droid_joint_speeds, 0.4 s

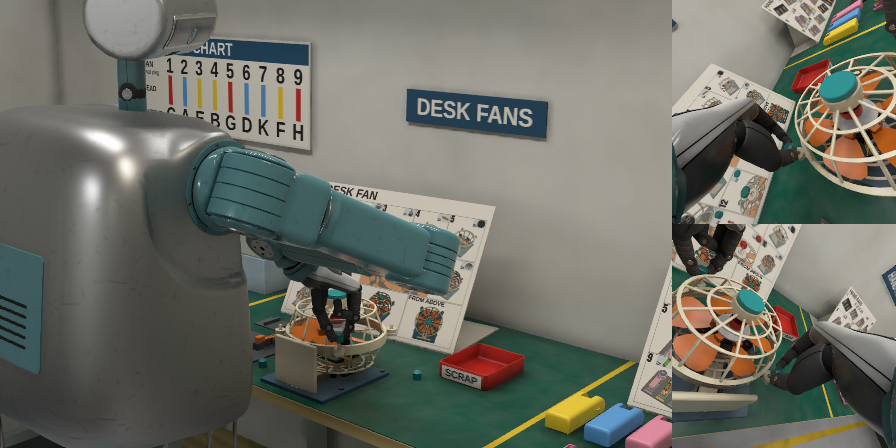R joints 72 16 -93 116 29 -115 119, 418 -62 915, 7 -4 -100, 88 -47 8, 3, tips 15 34 124, 16 58 125, 7 45 63. L joints 95 32 -113 92 59 -30 41, 559 79 915, 6 -5 -100, -77 64 -8, 2, tips 15 -34 124, 16 -58 125, 6 -44 63. Torso joints 332. Base. Camera -754 -1112 1478, 72 65 -23, 67 -74 1

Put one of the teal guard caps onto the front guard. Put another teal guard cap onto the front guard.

[0.02, 0.00, -0.04, -0.01, 0.02, 0.03, 0.03, 1.00, 0.000, 0.000, 0.000, 0.000, 0.000, 0.000, 0.000, 0.000, 0.000, -0.03, -0.02, 0.01, -0.01, -0.03, 0.00, 0.02, 1.00, 0.004, -0.001, 0.001, 0.000, 0.000, 0.000, 0.000, -0.003, -0.002, 0.001, 0.000, 0.000, 0.000]
